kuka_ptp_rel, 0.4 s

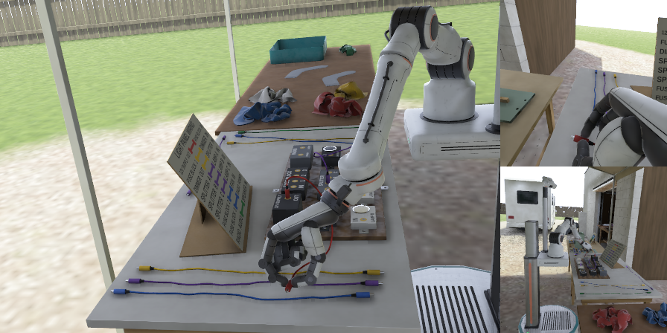R joints -66 60 71 -81 36 135, 482 729 36, 8 48 -87, 99 -15 1, 0, tips 24 53 154, 26 79 156, 9 64 89, -14 61 79, -31 59 72. Torso joints 586. Base. Camera 318 1668 687, 21 -91 -36, -98 -18 -11

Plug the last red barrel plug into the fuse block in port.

PTP_REL {A1 3.19, A2 -9.14, A3 9.71, A4 -2.30, A5 -8.21, A6 -9.12}
SET_thumb({thumb_x 0.6, thumb_y 2.2, thumb_z 0.2})
SET_index({index_x 0.4, index_y -1.2, index_z -0.2})
